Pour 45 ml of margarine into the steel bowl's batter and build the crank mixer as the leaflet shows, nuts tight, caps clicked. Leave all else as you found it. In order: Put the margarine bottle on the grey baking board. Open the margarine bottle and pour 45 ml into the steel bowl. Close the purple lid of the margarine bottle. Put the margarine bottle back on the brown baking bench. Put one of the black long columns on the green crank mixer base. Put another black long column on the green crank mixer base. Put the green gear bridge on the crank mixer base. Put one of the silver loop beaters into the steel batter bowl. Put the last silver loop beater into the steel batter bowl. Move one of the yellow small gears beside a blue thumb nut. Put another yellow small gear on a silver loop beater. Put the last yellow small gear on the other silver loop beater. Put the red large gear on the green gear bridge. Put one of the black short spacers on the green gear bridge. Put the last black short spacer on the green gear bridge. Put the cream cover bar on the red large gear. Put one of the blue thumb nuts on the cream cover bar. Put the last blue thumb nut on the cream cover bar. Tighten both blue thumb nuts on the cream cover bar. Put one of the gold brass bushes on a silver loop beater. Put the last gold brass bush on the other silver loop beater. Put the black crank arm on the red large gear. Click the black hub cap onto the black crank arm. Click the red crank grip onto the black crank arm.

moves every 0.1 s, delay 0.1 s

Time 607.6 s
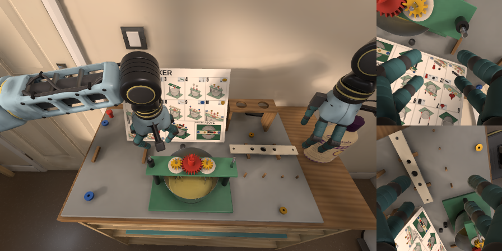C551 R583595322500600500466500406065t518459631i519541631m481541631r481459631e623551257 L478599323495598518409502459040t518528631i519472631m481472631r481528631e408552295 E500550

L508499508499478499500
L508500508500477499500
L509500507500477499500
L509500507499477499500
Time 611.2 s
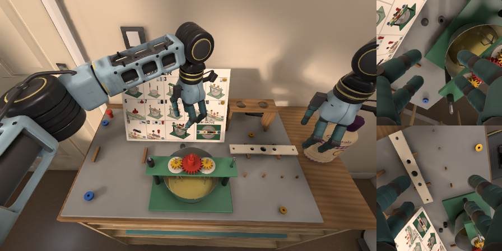C551 R583595322500600500466500406065t518459631i519541631m481541631r481459631e623551257 L500604344494600495567500426040t518528631i519472631m481472631r481528631e440556303 E500550

L508552508501480499500
L508560507501482498500
L507563506502484499500
L506563505502486499500
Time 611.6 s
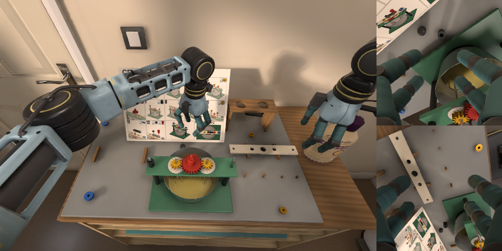C551 R583595322500600500466500406065t518459631i519541631m481541631r481459631e623551257 L504624347496600494583499444040t518528631i519472631m481472631r481528631e445565302 E500550

L505561503502489499500
L502552501
L499541499e511515493
L498525498
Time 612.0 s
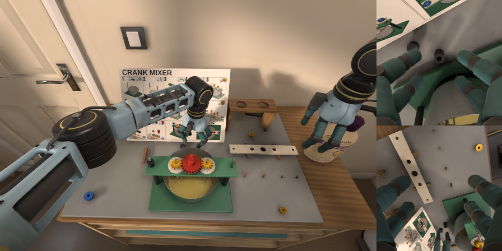C551 R583595322500600500466500406065t518459631i519541631m481541631r481459631e623551257 L505642348497600494588500453040t518528631i519472631m481472631r481528631e451574299 E500550

L498511498501500500500
L499502498
hold
hold
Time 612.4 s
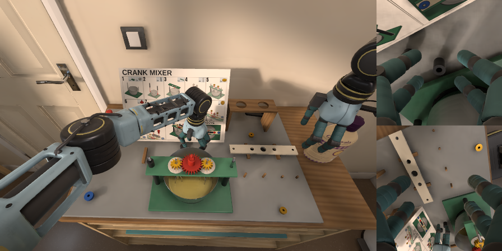C551 R583595322500600500466500406065t518459631i519541631m481541631r481459631e623551257 L505647348497600495588500453040t518528631i519472631m481472631r481528631e452575299 E500550

hold
hold
hold
hold
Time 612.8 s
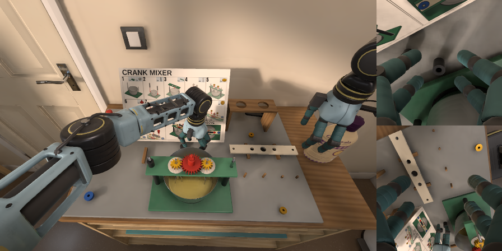C551 R583595322500600500466500406065t518459631i519541631m481541631r481459631e623551257 L505647348497600495588500453040t518528631i519472631m481472631r481528631e452574299 E500550

hold
hold
hold
hold
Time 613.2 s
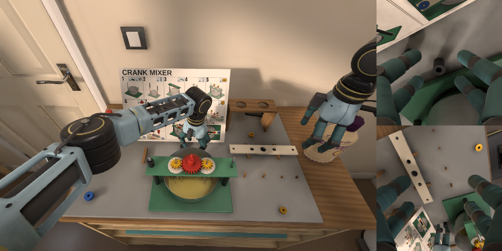C551 R583595322500600500466500406065t518459631i519541631m481541631r481459631e623551257 L505647348497600495588500453040t518528631i519472631m481472631r481528631e452574299 E500550

hold
hold
hold
hold
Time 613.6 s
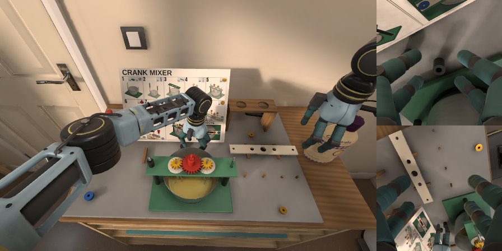C551 R583595322500600500466500406065t518459631i519541631m481541631r481459631e623551257 L505647348497600495588500453040t518528631i519472631m481472631r481528631e452574299 E500550

hold
hold
hold
hold
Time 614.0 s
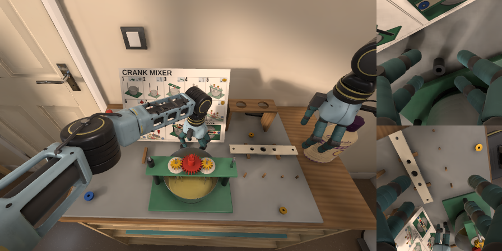C551 R583595322500600500466500406065t518459631i519541631m481541631r481459631e623551257 L505647348497600495588500453040t518528631i519472631m481472631r481528631e452574299 E500550

hold
hold
hold
hold
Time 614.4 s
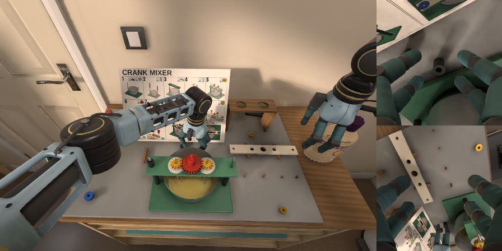C551 R583595322500600500466500406065t518459631i519541631m481541631r481459631e623551257 L505647348497600495588500453040t518528631i519472631m481472631r481528631e452574299 E500550

hold
hold
hold
hold
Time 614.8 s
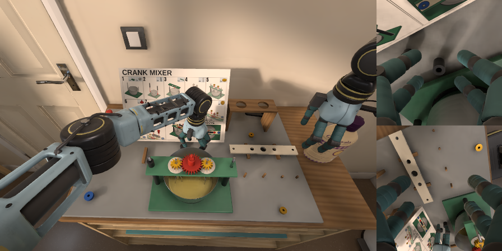C551 R583595322500600500466500406065t518459631i519541631m481541631r481459631e623551257 L505647348497600495588500453040t518528631i519472631m481472631r481528631e452574299 E500550

L498500498
L498509498
L498518498
L499523498
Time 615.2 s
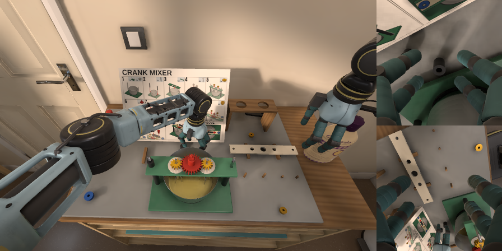C551 R583595322500600500466500406065t518459631i519541631m481541631r481459631e623551257 L505649348497600495588500453040t518528631i519472631m481472631r481528631e453576298 E500550

L498521498
L499514497
L498506498
hold
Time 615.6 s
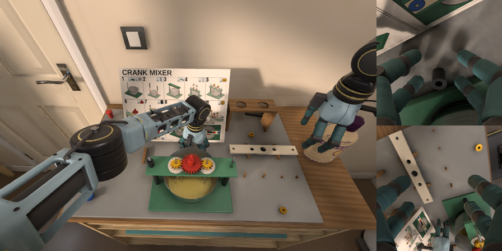C551 R583595322500600500466500406065t518459631i519541631m481541631r481459631e623551257 L505656347497600495588500453040t518528631i519472631m481472631r481528631e455578297 E500550

hold
hold
hold
hold
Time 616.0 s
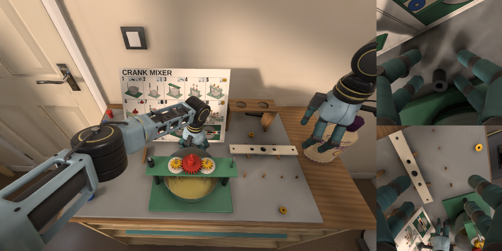C551 R583595322500600500466500406065t518459631i519541631m481541631r481459631e623551257 L505656347497600495588500453040t518528631i519472631m481472631r481528631e455578297 E500550

hold
hold
hold
hold
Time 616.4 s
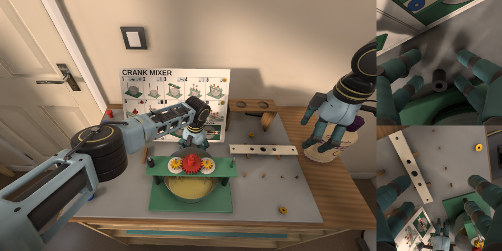C551 R583595322500600500466500406065t518459631i519541631m481541631r481459631e623551257 L505656347497600495588500453040t518528631i519472631m481472631r481528631e455578297 E500550

hold
hold
hold
hold
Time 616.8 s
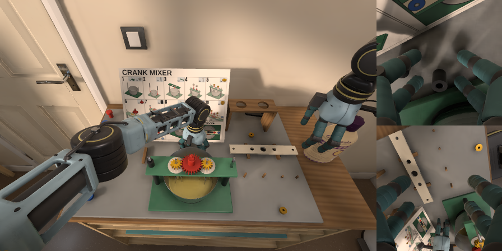C551 R583595322500600500466500406065t518459631i519541631m481541631r481459631e623551257 L505656347497600495588500453040t518528631i519472631m481472631r481528631e455578297 E500550

hold
hold
hold
hold
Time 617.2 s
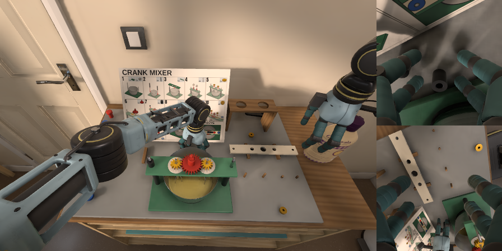C551 R583595322500600500466500406065t518459631i519541631m481541631r481459631e623551257 L505656347497600495588500453040t518528631i519472631m481472631r481528631e455578297 E500550

hold
hold
hold
hold
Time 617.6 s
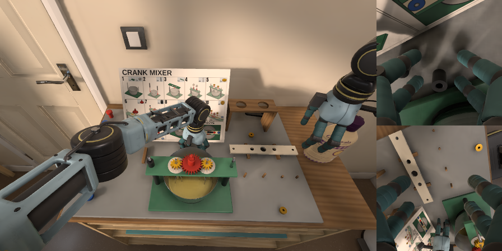C551 R583595322500600500466500406065t518459631i519541631m481541631r481459631e623551257 L505656347497600495588500453040t518528631i519472631m481472631r481528631e455578297 E500550

hold
hold
hold
hold
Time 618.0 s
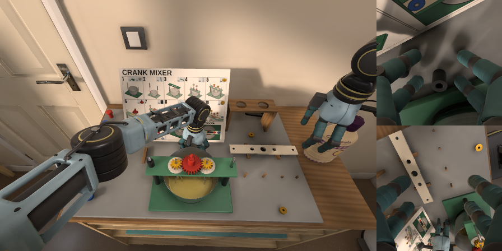C551 R583595322500600500466500406065t518459631i519541631m481541631r481459631e623551257 L505656347497600495588500453040t518528631i519472631m481472631r481528631e455578297 E500550

hold
hold
hold
hold
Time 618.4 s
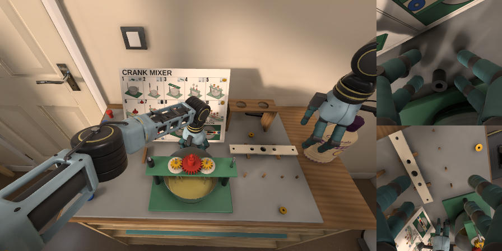C551 R583595322500600500466500406065t518459631i519541631m481541631r481459631e623551257 L505656347497600495588500453040t518528631i519472631m481472631r481528631e455578297 E500550

hold
hold
hold
hold
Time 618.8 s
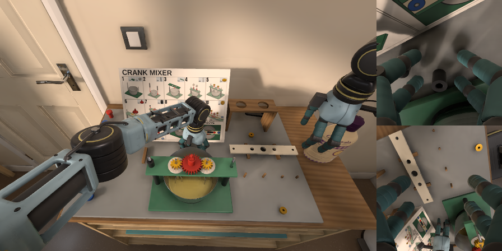C551 R583595322500600500466500406065t518459631i519541631m481541631r481459631e623551257 L505656347497600495588500453040t518528631i519472631m481472631r481528631e455578297 E500550

hold
hold
hold
hold
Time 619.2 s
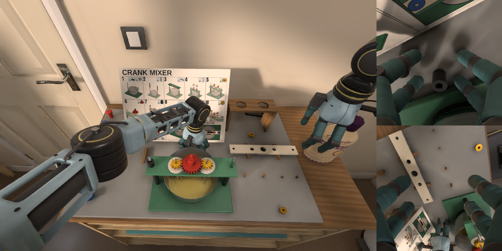C551 R583595322500600500466500406065t518459631i519541631m481541631r481459631e623551257 L505656347497600495588500453040t518528631i519472631m481472631r481528631e455578297 E500550

hold
hold
hold
hold
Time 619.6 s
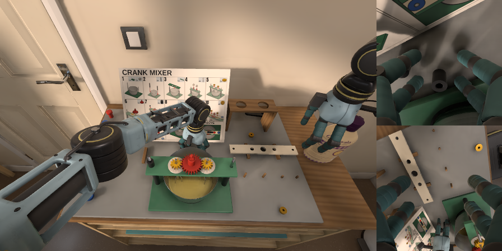C551 R583595322500600500466500406065t518459631i519541631m481541631r481459631e623551257 L505656347497600495588500453040t518528631i519472631m481472631r481528631e455578297 E500550

hold
hold
hold
hold
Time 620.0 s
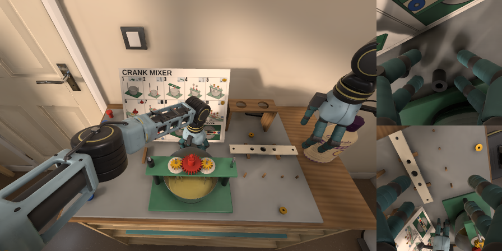C551 R583595322500600500466500406065t518459631i519541631m481541631r481459631e623551257 L505656347497600495588500453040t518528631i519472631m481472631r481528631e455578297 E500550

hold
hold
hold
hold
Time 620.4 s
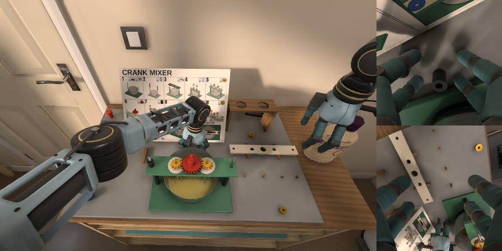C551 R583595322500600500466500406065t518459631i519541631m481541631r481459631e623551257 L505656347497600495588500453040t518528631i519472631m481472631r481528631e455578297 E500550

hold
hold
hold
hold
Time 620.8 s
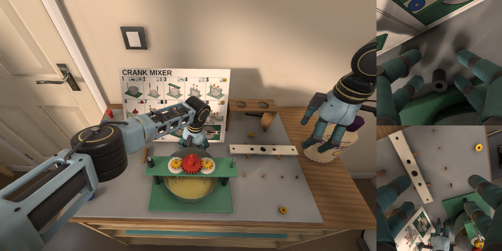C551 R583595322500600500466500406065t518459631i519541631m481541631r481459631e623551257 L505656347497600495588500453040t518528631i519472631m481472631r481528631e455578297 E500550

hold
hold
hold
hold
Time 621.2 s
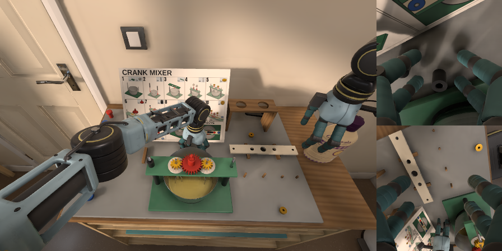C551 R583595322500600500466500406065t518459631i519541631m481541631r481459631e623551257 L505656347497600495588500453040t518528631i519472631m481472631r481528631e455578297 E500550

hold
hold
hold
hold
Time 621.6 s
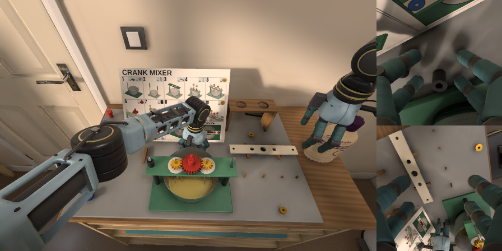C551 R583595322500600500466500406065t518459631i519541631m481541631r481459631e623551257 L505656347497600495588500453040t518528631i519472631m481472631r481528631e455578297 E500550

hold
hold
hold
hold
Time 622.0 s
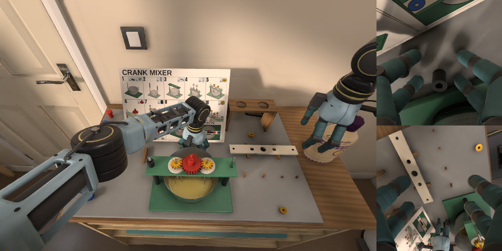C551 R583595322500600500466500406065t518459631i519541631m481541631r481459631e623551257 L505656347497600495588500453040t518528631i519472631m481472631r481528631e455578297 E500550

hold
hold
hold
hold
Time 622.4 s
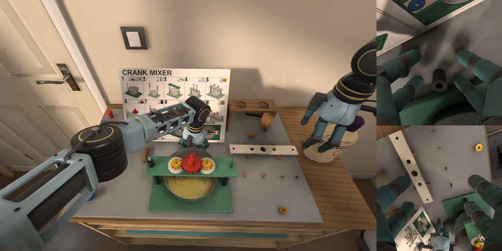C551 R583595322500600500466500406065t518459631i519541631m481541631r481459631e623551257 L505656347497600495588500453040t518528631i519472631m481472631r481528631e455578297 E500550

hold
hold
hold
hold
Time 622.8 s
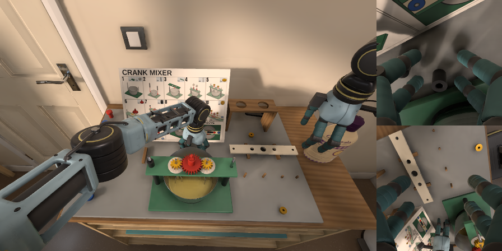C551 R583595322500600500466500406065t518459631i519541631m481541631r481459631e623551257 L505656347497600495588500453040t518528631i519472631m481472631r481528631e455578297 E500550

hold
hold
hold
hold
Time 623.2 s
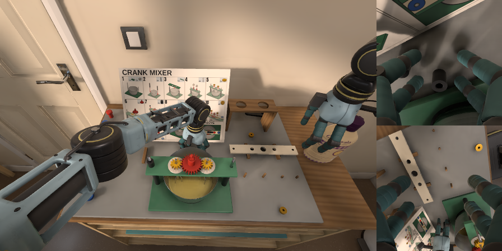C551 R583595322500600500466500406065t518459631i519541631m481541631r481459631e623551257 L505656347497600495588500453040t518528631i519472631m481472631r481528631e455578297 E500550

hold
hold
hold
hold
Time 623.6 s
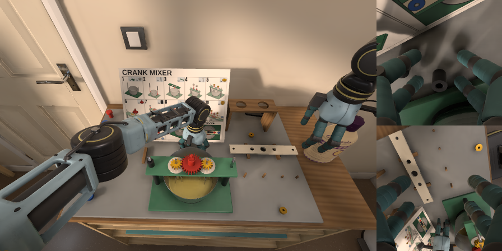C551 R583595322500600500466500406065t518459631i519541631m481541631r481459631e623551257 L505656347497600495588500453040t518528631i519472631m481472631r481528631e455578297 E500550

hold
hold
hold
hold
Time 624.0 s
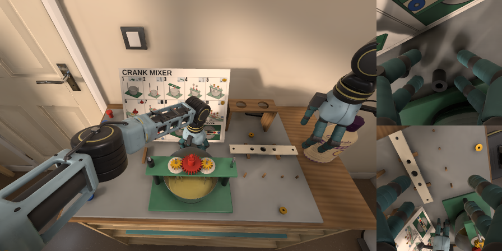C551 R583595322500600500466500406065t518459631i519541631m481541631r481459631e623551257 L505656347497600495588500453040t518528631i519472631m481472631r481528631e455578297 E500550

hold
hold
hold
hold
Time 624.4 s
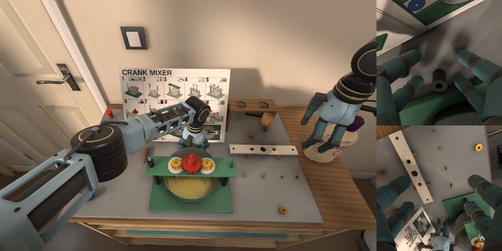C551 R583595322500600500466500406065t518459631i519541631m481541631r481459631e623551257 L505656347497600495588500453040t518528631i519472631m481472631r481528631e455578297 E500550

hold
hold
hold
hold
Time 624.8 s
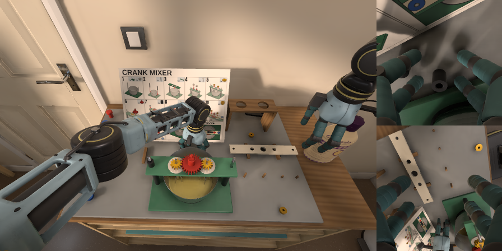C551 R583595322500600500466500406065t518459631i519541631m481541631r481459631e623551257 L505656347497600495588500453040t518528631i519472631m481472631r481528631e455578297 E500550

Lt500488500i500512500m500513500r500488500
hold
Lt500487500i500512500m500513500r500488500
Lt500494500i500506500m500506500r500495500
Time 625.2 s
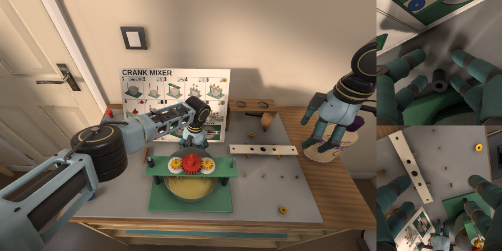C551 R583595322500600500466500406065t518459631i519541631m481541631r481459631e623551257 L505656347497600495588500453018t518516631i519482631m481483632r481517631e455578297 E500550

Lt500496500i500505500m500505500r500495500
Lt500498499i500503499m500505498r500496499
Lt500495497i500509496m500511495r500490496
Lt500491496i500514493m500518492r500483493
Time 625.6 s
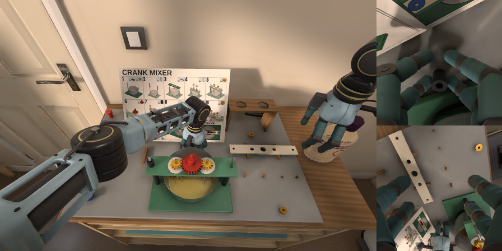C551 R583595322500600500466500406065t518459631i519541631m481541631r481459631e623551257 L505656347497600495588500453007t518512630i519488630m481485631r481516631e455578297 E500550

L499491499t500490495i500515492m500520490r500480491
L500477499t500494497i500510495m500519491r500481491
L499460500t500498499i500504498m500515493r500485493
L499446500t500504502i500495502m500505498r500495498e485477511
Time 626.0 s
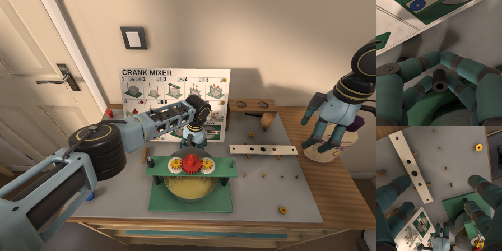C551 R583595322500600500466500406065t518459631i519541631m481541631r481459631e623551257 L505649348497600495588500453000t518507628i519495627m481486631r481516631e452576298 E500550

L499439499t500505502i500493503m500504499r500496499e485473510
L499435499i500495503e489471509
L501435496500502499500t500498499i500503499m500512496r500489496e491472508
L504437493499507500500t500492496i500512494m500519491r500481492e496471505
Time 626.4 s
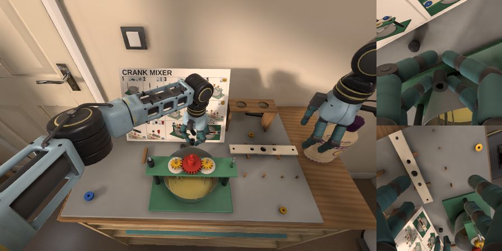C551 R583595322500600500466500406065t518459631i519541631m481541631r481459631e623551257 L505627348498600496588500452004t518511630i519490629m481486631r481516631e446566302 E500550

L507447488499512500500t500491496i500513493m500520491r500480491
L511462484499517500500i500509495m500519491
L513477481499521500500t500501501i500499501m500510496r500489496
L514487480500523500500t500505503i500493503m500504499r500496499
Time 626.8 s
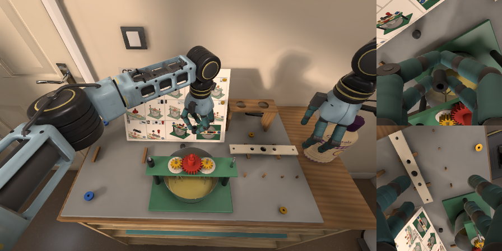C551 R583595322500600500466500406065t518459631i519541631m481541631r481459631e623551257 L509611343497600496577499436000t518507628i519495627m481487631r481516631e446559303 E500550

L514492480500523500500t500505502
L514493480500522500500t500502500i500498500m500508497r500492497
L514493479500522500500t500494497i500508496m500515493r500485494
L515493479500523500500t500491496i500514494m500520491r500480492
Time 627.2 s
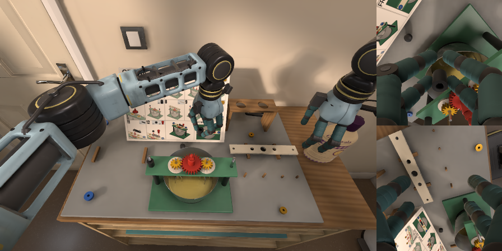C551 R583595322500600500466500406065t518459631i519541631m481541631r481459631e623551257 L514609337496600497559500419004t518511629i519490629m481486631r481516631e448558303 E500550

L515493480500523500500i500511495m500519491r500481492
L514493480499522500500t500498500i500504499m500515494r500485494
L514493480499522500500t500504502i500494502m500505498r500495498
L514493480500522500500t500505502i500493503m500504499r500496499
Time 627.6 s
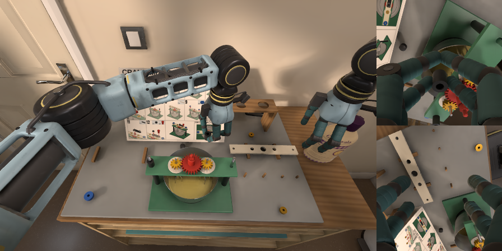C551 R583595322500600500466500406065t518459631i519541631m481541631r481459631e623551257 L520606329495600498531500405000t518508629i519494628m481486631r481516631e451558302 E500550

L514493480500523500500i500494502
L514493479500523500500t500497499i500503499m500511496r500488496e510494498
L514493479500523500500t500491496i500512494m500518492r500481492e511493498
L515493479500522499500t500491496i500513494m500520491r500480492
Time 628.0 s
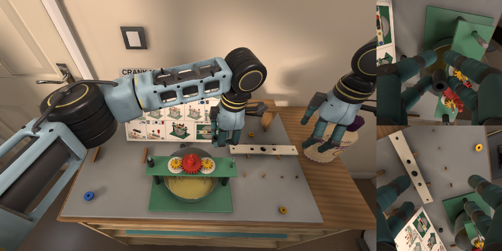C551 R583595322500600500466500406065t518459631i519541631m481541631r481459631e623550257 L525604323495600499506500400002t518510629i519491629m481486631r481516631e455556302 E500550

L514493480500522499500
L514493480499522500500t500501500i500499500m500510496r500490496
L514493480500522500500t500505502i500493502m500504498r500496498
L514493480500522500500t500505502i500493503r500496499
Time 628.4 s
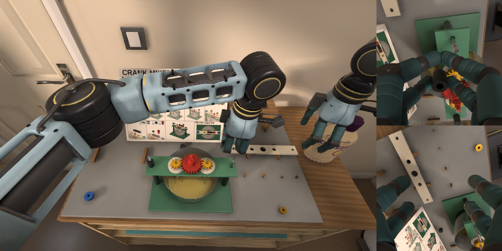C551 R582595322500600500466500406065t518459631i519541631m481541631r481459631e623551258 L531602316495600501475500403000t518509628i519493627m481486631r481516631e459555301 E500550

L512493482500520500500t500502501i500498501m500508497r500493497
L510494485500517500500t500494498i500508497m500515494r500485494
L506496490500511500500t500491496i500514494m500520492r500480492
L503498494500506500500r500481492
